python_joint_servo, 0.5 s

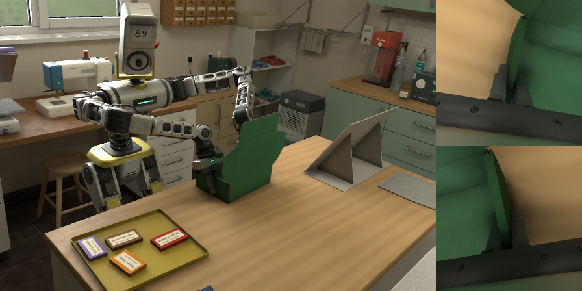R joints 100 12 -107 86 -105 69 77, 536 -1 26, 44 1 -90, 4 -100 0, 9. L joints 116 48 -125 107 -104 57 65, 527 238 45, 47 2 -88, 4 -100 0, 10. Torso joints 380. Base. Camera 1402 -933 756, -63 67 -40, 70 71 8
right.servo_j([1.744, 0.204, -1.868, 1.504, -1.830, 1.199, 1.352])
right.gripper.move(0.009)
left.servo_j([2.021, 0.845, -2.179, 1.859, -1.819, 0.991, 1.140])
left.gripper.move(0.010)
torso.move(0.380)
base.move(0.000, 0.000, 0.000)

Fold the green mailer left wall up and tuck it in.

right.servo_j([1.714, 0.197, -1.904, 1.507, -1.899, 1.154, 1.397])
right.gripper.move(0.008)
left.servo_j([1.899, 0.839, -2.136, 1.826, -1.898, 0.974, 1.162])
left.gripper.move(0.009)
